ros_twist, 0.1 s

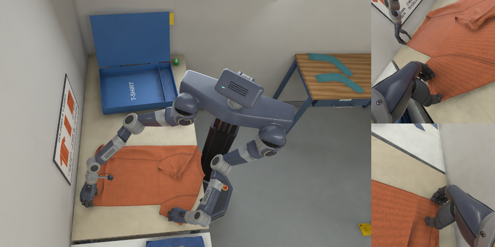R 520 -546 820, 2 1 -100, 99 12 2, 46, tips 15 16 124, 21 78 125, 4 77 125, -13 78 122, -28 80 110. L 430 -71 820, 0 -1 -100, 5 100 -1, 50, tips 15 -15 124, 21 -79 125, 4 -79 125, -12 -80 122, -28 -82 110. Base. Camera 870 -34 2462, -53 -11 -84, -35 93 10

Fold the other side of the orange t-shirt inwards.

right_twist: {linear: {x: -0.008, y: -0.001, z: -0.023}, angular: {x: 0.00, y: 0.00, z: 0.00}}
right_gripper: {position: 0.046}
right_thumb: {thumb_x: 0.000, thumb_y: 0.000, thumb_z: 0.000}
right_index: {index_x: 0.000, index_y: 0.000, index_z: 0.000}
right_middle: {middle_x: 0.000, middle_y: 0.000, middle_z: 0.000}
right_ring: {ring_x: 0.000, ring_y: 0.000, ring_z: 0.000}
right_little: {little_x: 0.000, little_y: 0.000, little_z: 0.000}
left_twist: {linear: {x: 0.001, y: 0.004, z: -0.024}, angular: {x: 0.00, y: 0.00, z: 0.00}}
left_gripper: {position: 0.050}
left_thumb: {thumb_x: 0.000, thumb_y: 0.000, thumb_z: 0.000}
left_index: {index_x: 0.000, index_y: 0.000, index_z: 0.000}
left_middle: {middle_x: 0.000, middle_y: 0.000, middle_z: 0.000}
left_ring: {ring_x: 0.000, ring_y: 0.000, ring_z: 0.000}
left_little: {little_x: 0.000, little_y: 0.000, little_z: 0.000}
cmd_vel: {linear: {x: 0.000, y: 0.000}, angular: {z: 0.00}}
